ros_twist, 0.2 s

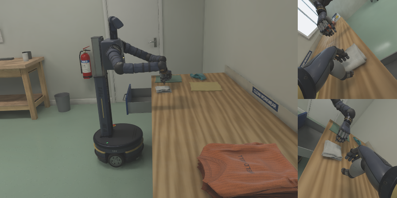R 510 -374 937, 7 27 -96, 24 93 27, 34, tips 15 22 124, 21 71 125, 4 71 126, -12 72 122, -27 74 109. L 486 -137 871, 0 -19 -98, -3 98 -19, 45, tips 15 -17 124, 21 -77 125, 4 -77 125, -13 -78 122, -27 -80 110. Base. Camera 479 -2319 1490, -5 94 -34, 100 4 -4

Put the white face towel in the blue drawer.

right_twist: {linear: {x: 0.000, y: 0.000, z: 0.000}, angular: {x: 0.00, y: 0.00, z: 0.00}}
right_gripper: {position: 0.034}
right_thumb: {thumb_x: 0.000, thumb_y: 0.000, thumb_z: 0.000}
right_index: {index_x: 0.000, index_y: 0.000, index_z: 0.000}
right_middle: {middle_x: 0.000, middle_y: 0.000, middle_z: 0.000}
right_ring: {ring_x: 0.000, ring_y: 0.000, ring_z: 0.000}
right_little: {little_x: 0.000, little_y: 0.000, little_z: 0.000}
left_twist: {linear: {x: -0.003, y: -0.060, z: -0.017}, angular: {x: 0.00, y: 0.00, z: 0.00}}
left_gripper: {position: 0.045}
left_thumb: {thumb_x: 0.000, thumb_y: 0.000, thumb_z: 0.000}
left_index: {index_x: 0.000, index_y: 0.000, index_z: 0.000}
left_middle: {middle_x: 0.000, middle_y: 0.000, middle_z: 0.000}
left_ring: {ring_x: 0.000, ring_y: 0.000, ring_z: 0.000}
left_little: {little_x: 0.000, little_y: 0.000, little_z: 0.000}
cmd_vel: {linear: {x: 0.000, y: 0.000}, angular: {z: 0.00}}
